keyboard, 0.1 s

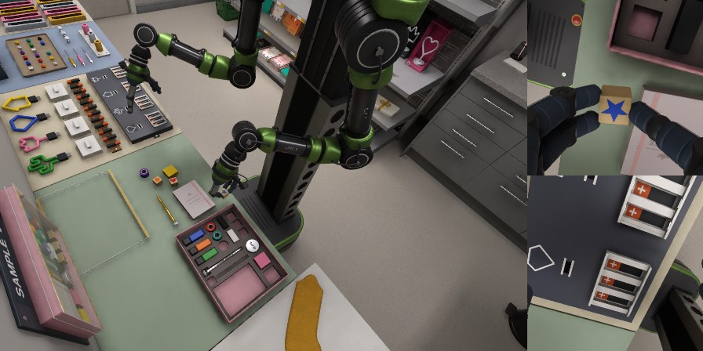R -342 772 869, 0 100 0, 45 0 89, 126, tips 0 -75 146, 12 74 147, -12 74 147. L -4 805 504, 0 100 1, -68 1 -74, 20, tips 0 18 145, 12 -19 146, -12 -18 146. Base. Camera 1730, 13 80 58, 99 -16 0

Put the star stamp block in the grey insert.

L> d4 r1 s7 q8 x15
